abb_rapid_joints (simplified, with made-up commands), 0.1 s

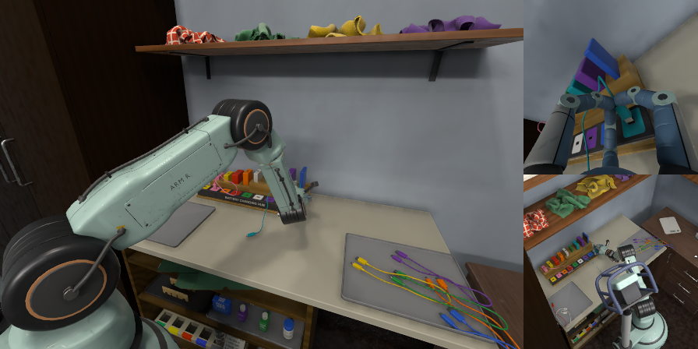R joints 23 55 94 140 57 4, 713 -167 98, 96 18 -23, -17 -28 -94, 3, tips 0 -2 132, 13 7 132, -11 5 131. Torso joints 309. Base. Camera -144 -360 551, 85 35 -40, 38 -93 0
MoveAbsJ [23.1,55.5,93.8,139.7,57.2,4.2], v10, fine, tool0;
g_MoveTo 3.4;
Set_thumb [0.0,-2.0,132.2];
Set_index [13.2,6.5,132.1];
Set_middle [-11.1,5.5,131.2];
Set_torso [308.9];
Set_base [0.0,0.0,0.0];

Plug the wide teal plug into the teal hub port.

MoveAbsJ [22.9,56.0,93.5,139.9,57.4,3.9], v30, fine, tool0;
g_MoveTo 0.5;
Set_thumb [0.0,0.6,129.9];
Set_index [7.3,4.3,129.1];
Set_middle [-8.1,4.7,129.0];
Set_base [0.0,-0.1,0.0];
